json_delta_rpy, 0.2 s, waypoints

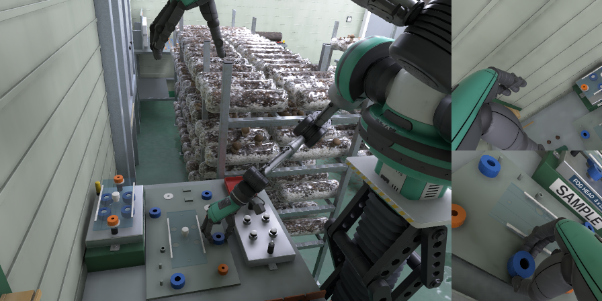R 430 -150 24, 0 1 -100, 100 0 0, 31, tips 15 24 124, 24 70 125, 6 69 125, -10 40 64, -21 39 58. L 533 -50 605, 0 0 -100, -100 0 0, 96, tips 15 12 123, 21 -106 124, 4 -106 125, -13 -107 122, -28 -104 102. Base. Camera 603 526 720, -22 -85 -48, -97 22 6

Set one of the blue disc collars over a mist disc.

{"right": {"position": {"x": 0.1, "y": -0.1, "z": 5.7}, "rotation": {"roll": 0.0, "pitch": 0.0, "yaw": 1.5}, "grip": 0.17, "thumb": {"thumb_x": 0.9, "thumb_y": 10.0, "thumb_z": -1.9}, "index": {"index_x": -0.4, "index_y": -5.5, "index_z": -0.9}, "middle": {"middle_x": 0.0, "middle_y": -4.9, "middle_z": -1.7}, "ring": {"ring_x": 0.0, "ring_y": 0.0, "ring_z": -3.0}, "little": {"little_x": 0.5, "little_y": -0.1, "little_z": -1.8}}, "left": {"position": {"x": -0.1, "y": 0.1, "z": 0.1}}, "base": {"forward": 0.1, "left": 0.0, "turn_left": 0.0}}
